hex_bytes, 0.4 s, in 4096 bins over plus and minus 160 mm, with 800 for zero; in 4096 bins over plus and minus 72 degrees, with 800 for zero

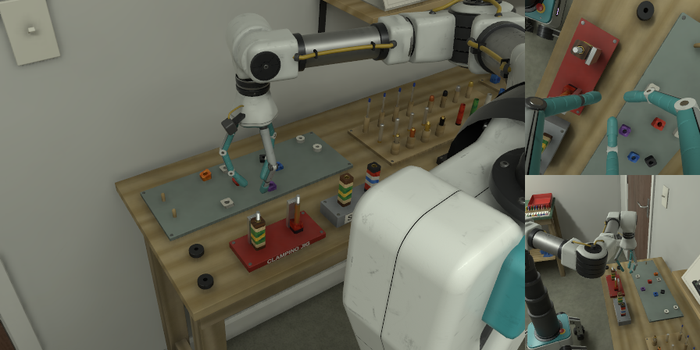R -17 649 806, 2 100 -3, -50 3 87, 36, tips 0 -24 200, 21 12 200, -21 12 200. Camera 748, -1 62 79, 100 1 0

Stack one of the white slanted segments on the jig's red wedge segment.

937A519997ED7FD7E4CC1800800800800800800800800800
